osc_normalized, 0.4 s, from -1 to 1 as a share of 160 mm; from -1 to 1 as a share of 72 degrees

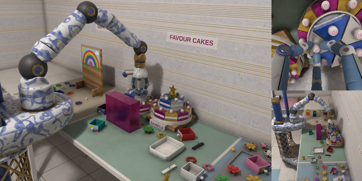R 583 -114 900, 1 0 -100, 77 64 1, 18, tips 0 -18 146, 14 8 146, -15 8 146. Base. Camera -321 -969 1391, 67 65 -36, 70 -71 2

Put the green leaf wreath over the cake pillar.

[-0.009, -0.006, 0.041, 0.000, 0.000, 0.010, 0.64, 0.000, -0.014, 0.006, 0.017, 0.012, 0.000, -0.018, 0.012, 0.003, 0.000, 0.000, 0.000]
